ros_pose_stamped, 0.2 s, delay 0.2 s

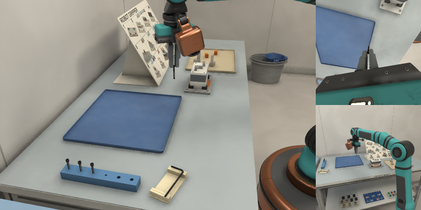R 594 400 169, 0 1 -100, -78 -63 0, 7. Camera 254 1189 495, 39 -78 -48, -90 -44 -2
pose: {position: {x: 0.5936, y: 0.3997, z: 0.1691}, orientation: {x: -0.903, y: 0.430, z: 0.004, w: 0.004}}
gripper: {position: 0.0070}

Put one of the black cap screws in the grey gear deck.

pose: {position: {x: 0.5912, y: 0.2635, z: 0.1700}, orientation: {x: -0.878, y: 0.479, z: -0.001, w: 0.000}}
gripper: {position: 0.0004}
